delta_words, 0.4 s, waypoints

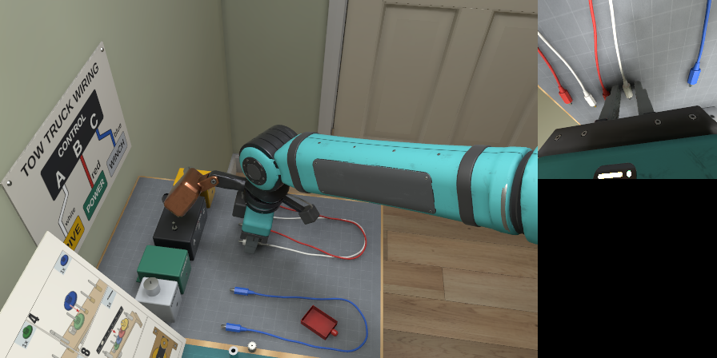R -35 764 564, -18 98 2, -14 0 -99, 26. Camera 780, 0 73 69, 100 0 0

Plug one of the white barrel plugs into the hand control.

R down 1 close 26
